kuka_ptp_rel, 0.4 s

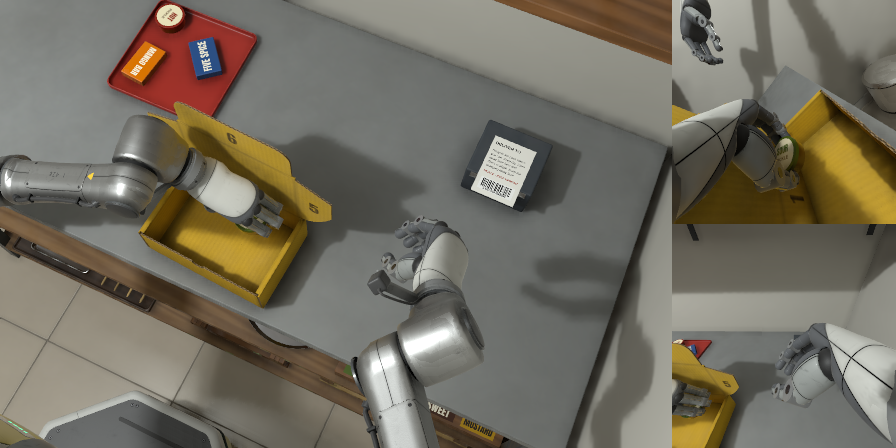R joints 63 111 -75 132 72 -23 81, 552 -394 276, 14 56 -82, 97 -25 -1, 22, tips 15 32 134, 25 70 136, 6 70 135, -11 70 131. L joints 50 18 -52 107 55 -66 -19, 565 -139 94, 23 -14 -96, 8 99 -12, 50, tips 13 -15 134, 25 -80 135, 6 -82 135, -11 -75 132. Torso joints 748. Base. Camera 202 -469 1253, 33 16 -93, 42 -91 -1

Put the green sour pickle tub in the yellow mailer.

R: GRIP(21.9)
L: PTP_REL {A1 -3.84, A2 -0.76, A3 -2.89, A4 -4.00, A5 -2.44, A6 4.92, A7 -3.83}
L: GRIP(35.6)
